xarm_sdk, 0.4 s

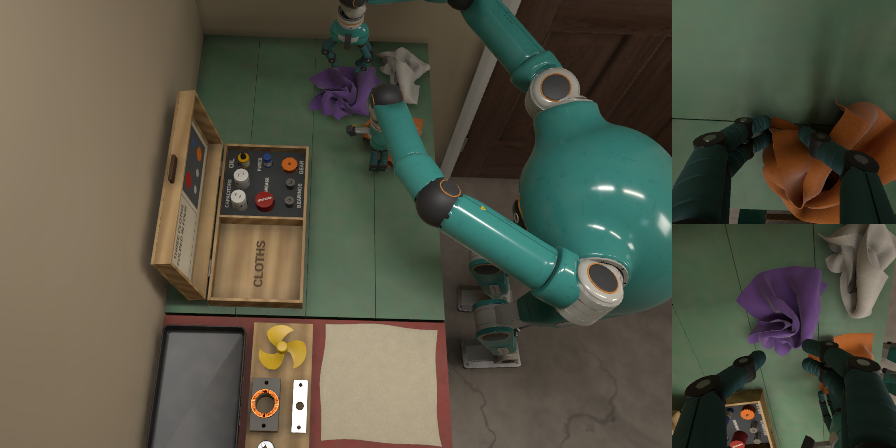R 558 -384 914, 0 0 -100, -100 9 0, 39, tips 0 -29 146, 12 28 147, -12 28 146. L 473 -201 780, 0 0 -100, 0 -100 0, 30, tips 0 24 145, 12 -22 146, -12 -22 146. Base. Camera 614 646 2126, -3 -44 -90, -100 -2 4
right.set_servo_cartesian([557.7, -383.6, 914.3, 179.9, -0.2, -95.3])
right.set_gripper_position(265)
right.move_thumb(0.0, -28.8, 145.6)
right.move_index(11.5, 27.6, 146.8)
right.move_middle(-11.5, 27.7, 146.4)
left.set_servo_cartesian([472.6, -201.5, 780.5, -179.8, 0.1, -0.2])
left.set_gripper_position(199)
left.move_thumb(0.0, 24.2, 144.9)
left.move_index(11.5, -22.4, 146.5)
left.move_middle(-11.5, -22.4, 146.5)
base.move(0.0, 0.0, 0.0)

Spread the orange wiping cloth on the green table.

right.set_gripper_position(264)
right.move_thumb(0.0, -28.3, 145.6)
right.move_index(11.5, 26.9, 146.7)
right.move_middle(-11.5, 27.0, 146.3)
left.set_servo_cartesian([472.7, -201.5, 772.4, -179.8, 0.1, -0.2])
left.set_gripper_position(202)
left.move_thumb(0.0, 24.2, 145.9)
left.move_index(11.5, -22.7, 146.6)
left.move_middle(-11.5, -22.7, 146.6)
